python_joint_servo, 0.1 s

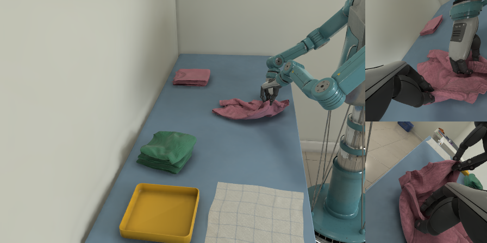R joints 33 30 -56 80 71 -52 -51, 414 -111 32, 0 0 -100, 21 98 0, 22, tips 15 28 125, 21 65 125, 4 64 126. L joints 48 25 -78 103 20 -66 55, 434 24 122, 0 0 -100, -91 42 0, 0, tips 14 -39 125, 22 -49 125, 4 -49 126. Torso joints 431. Base. Camera 527 1619 966, 17 -84 -52, -98 -18 -4
right.servo_j([0.576, 0.527, -0.977, 1.405, 1.234, -0.901, -0.888])
right.gripper.move(0.022)
right.move_thumb(0.015, 0.028, 0.125)
right.move_index(0.021, 0.065, 0.125)
right.move_middle(0.004, 0.064, 0.126)
left.servo_j([0.842, 0.437, -1.362, 1.793, 0.349, -1.159, 0.952])
left.gripper.move(0.000)
left.move_thumb(0.014, -0.039, 0.125)
left.move_index(0.022, -0.049, 0.125)
left.move_middle(0.004, -0.049, 0.126)
torso.move(0.431)
base.move(0.000, 0.000, 0.000)

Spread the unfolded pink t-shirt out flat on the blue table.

right.gripper.move(0.012)
right.move_thumb(0.015, 0.033, 0.125)
right.move_index(0.021, 0.060, 0.125)
right.move_middle(0.004, 0.058, 0.126)
left.move_thumb(0.020, -0.076, 0.106)
left.move_index(0.017, -0.025, 0.112)
left.move_middle(0.005, -0.035, 0.119)
